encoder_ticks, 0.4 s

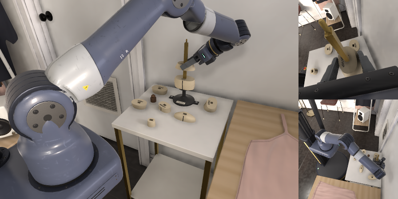R joints 15 67 43 -135 -96 -122, 636 8 179, -15 77 -62, 98 19 0, 49. Torso joints 481. Base. Camera -46 -388 507, 63 57 -54, 64 -76 -5
2219,2814,2537,511,957,654,49,481,0,0,2048

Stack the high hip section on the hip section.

2219,2861,2540,508,994,619,46,482,0,0,2048
